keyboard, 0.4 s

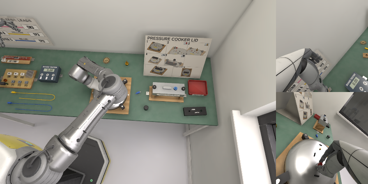R -242 1008 420, 0 100 0, 95 0 -32, 2, tips 16 37 134, 18 61 135, 7 49 68, -11 47 60. L -725 726 628, 0 100 0, -33 0 -94, 104, tips 9 10 133, 25 -112 135, 7 -113 135, -11 -113 131. Base. Camera 1084, -1 93 37, 100 1 0

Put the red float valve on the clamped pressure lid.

R> a1 s1 z56 thumb -8 -50 5 index 1 55 6 middle -1 38 65 ring 0 -1 5
